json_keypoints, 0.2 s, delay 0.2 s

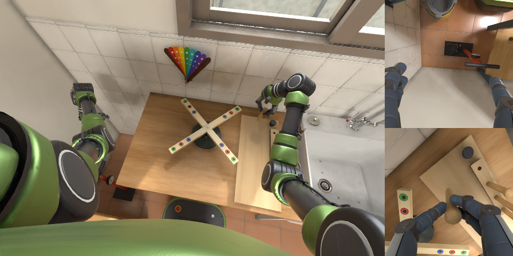R 631 -241 190, -1 -4 -100, -53 -85 4, 6, tips 0 -11 145, 12 10 146, -12 15 147. L 442 593 63, 0 0 -100, -100 0 0, 126, tips 0 75 145, 12 -74 147, -12 -74 147. Camera 98 14 908, 46 9 -88, 19 -98 0
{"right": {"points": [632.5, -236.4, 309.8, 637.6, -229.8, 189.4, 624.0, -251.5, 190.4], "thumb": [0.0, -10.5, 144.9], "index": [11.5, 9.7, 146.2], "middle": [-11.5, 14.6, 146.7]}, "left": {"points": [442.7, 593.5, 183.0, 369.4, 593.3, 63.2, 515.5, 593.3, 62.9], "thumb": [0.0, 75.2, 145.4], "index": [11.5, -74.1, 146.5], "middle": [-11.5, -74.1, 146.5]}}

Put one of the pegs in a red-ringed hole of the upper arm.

{"right": {"points": [652.9, -112.9, 318.5, 654.3, -106.7, 198.3, 649.0, -126.0, 198.9], "thumb": [0.0, 4.4, 138.0], "index": [11.5, -0.3, 142.2], "middle": [-11.5, 0.7, 140.8]}, "left": {"points": [442.5, 593.3, 183.2, 369.2, 593.1, 63.3, 515.3, 593.2, 63.1]}}
